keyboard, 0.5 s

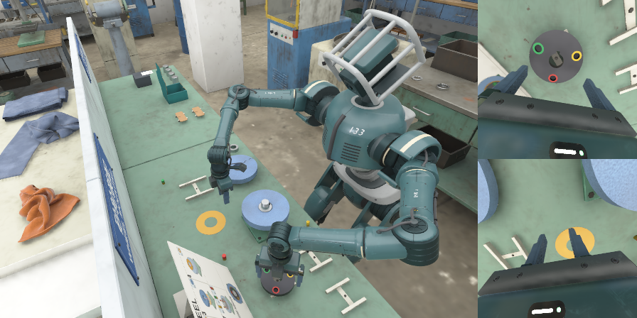R -113 835 788, 0 100 0, 41 0 -91, 44. L 68 848 451, 0 100 0, 96 -1 -27, 110. Base. Camera 912, -4 63 77, 100 6 0

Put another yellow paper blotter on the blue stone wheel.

R> a56 f46 s21 e6 L> a5 f14 s1
